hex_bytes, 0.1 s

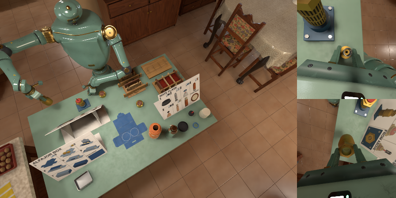R -796 1020 440, 0 100 1, 86 1 -51, 42. L -560 1274 611, -54 82 -16, -30 -1 95, 33. Base. Camera 1303, 2 92 40, 100 -2 0

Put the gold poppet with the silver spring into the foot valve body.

800800800800800800B557F87FD7FF80080080091E800800800
